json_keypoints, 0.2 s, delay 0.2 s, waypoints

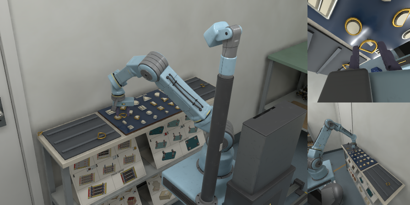R 573 167 899, 0 -1 -100, -57 -82 1, 42. Base. Camera -662 1002 1847, 65 -56 -51, -64 -77 3
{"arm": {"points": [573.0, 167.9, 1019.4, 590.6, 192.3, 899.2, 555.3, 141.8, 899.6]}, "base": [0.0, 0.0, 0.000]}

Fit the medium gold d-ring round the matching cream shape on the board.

{"arm": {"points": [572.1, 159.0, 1019.4, 580.2, 182.3, 899.2, 565.0, 133.9, 899.5]}}
